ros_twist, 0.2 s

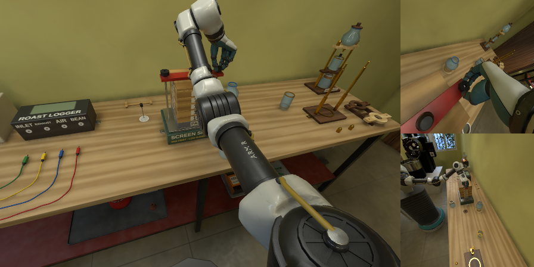R 559 -596 298, 1 -1 -100, 3 -100 1, 20, tips 11 30 124, 23 65 125, 5 63 124, -10 43 56, -22 42 51. Base. Head -42 40. Camera 99 -62 602, 51 -51 -69, -67 -74 6

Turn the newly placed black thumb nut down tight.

twist: {linear: {x: 0.000, y: 0.000, z: 0.000}, angular: {x: 0.00, y: 0.00, z: 0.00}}
gripper: {position: 0.006}
thumb: {thumb_x: -0.087, thumb_y: -0.181, thumb_z: 0.092}
index: {index_x: 0.015, index_y: 0.086, index_z: 0.032}
middle: {middle_x: 0.000, middle_y: 0.069, middle_z: 0.036}
ring: {ring_x: 0.000, ring_y: 0.000, ring_z: 0.000}
little: {little_x: 0.000, little_y: 0.000, little_z: 0.000}
cmd_vel: {linear: {x: 0.000, y: 0.000}, angular: {z: 0.00}}
head: {pan: 0.00, tilt: 0.00}
